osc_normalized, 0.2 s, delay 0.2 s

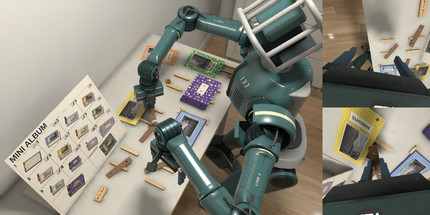R 467 -9 73, 1 0 -100, -87 -48 -1, 21. L 332 330 185, -1 0 -100, 80 -60 -1, 110. Base. Camera 253 857 1149, 12 -62 -77, -98 -18 0

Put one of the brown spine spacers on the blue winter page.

[-0.245, 0.139, -0.031, 0.016, -0.004, 0.341, 1.00, 0.000, 0.000, 0.000, 0.000, 0.000, 0.000, -1.00, 0.000, 0.000, 0.000]
